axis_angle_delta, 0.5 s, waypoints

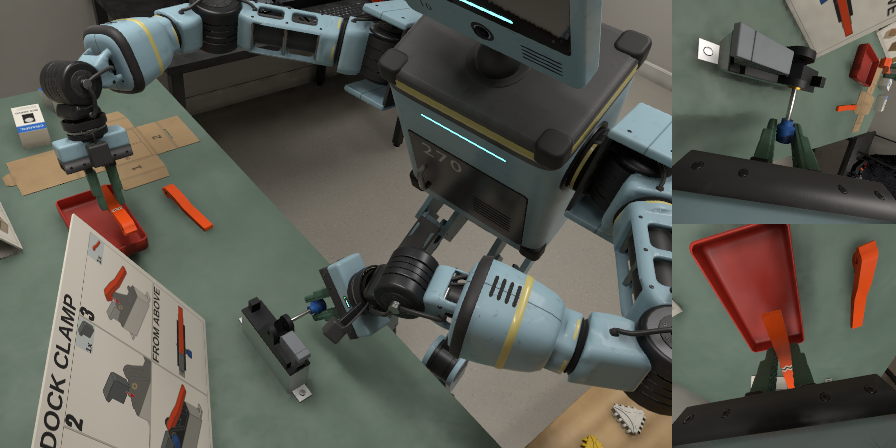R 607 -410 98, 5 34 -94, -99 17 0, 19. L 495 -4 88, 6 -62 -78, -14 -78 61, 20. Base. Camera 910 318 772, -58 -43 -69, -68 73 11

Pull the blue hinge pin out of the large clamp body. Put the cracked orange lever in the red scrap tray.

right position: 0.9 -5.5 -3.0; rotation: -0.16 -0.99 0.06 0.6; gripper: 0.0
left position: 0.0 0.0 0.0; gripper: 0.0
base: 0.0 0.0 0.0
